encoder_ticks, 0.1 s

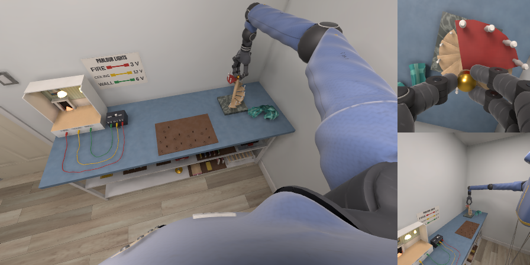R joints 84 36 -90 43 -84 -1 85, 973 -530 281, 0 0 -100, 98 21 0, 13, tips 0 -19 177, 15 17 177, -15 17 178. Torso joints 929. Base. Head -14 54. Camera 130 -28 934, 56 -14 -82, -25 -97 0
3009,2461,1024,2536,1090,2040,3010,13,0,-19,177,15,17,177,-15,17,178,929,0,0,2048,1884,2666

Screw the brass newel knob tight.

3017,2460,1001,2536,1096,2059,2991,0,0,-3,170,15,8,174,-15,5,174,927,0,0,2048,1885,2666
